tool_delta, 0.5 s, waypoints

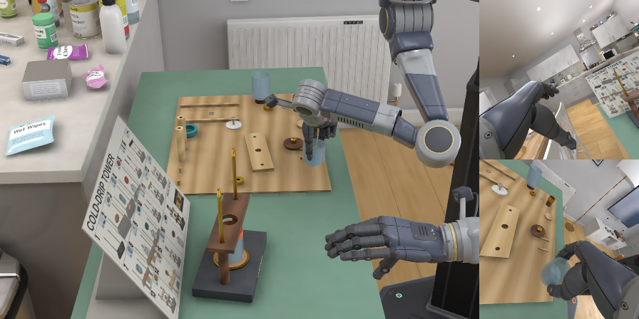R 162 913 1457, 0 100 0, 35 0 94, 52, tips 15 13 124, 23 79 125, 6 79 125, -10 42 56, -22 42 51. L 166 724 817, -71 69 12, 70 71 9, 96, tips 15 12 123, 21 -106 124, 4 -106 125, -13 -107 122, -28 -104 102. Base. Camera 1013, -2 54 84, 100 3 0

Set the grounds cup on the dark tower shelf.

R498470491500500456486t501511499i500495499m500495499r500500500l500500499 L500500500500500500500 B500500500
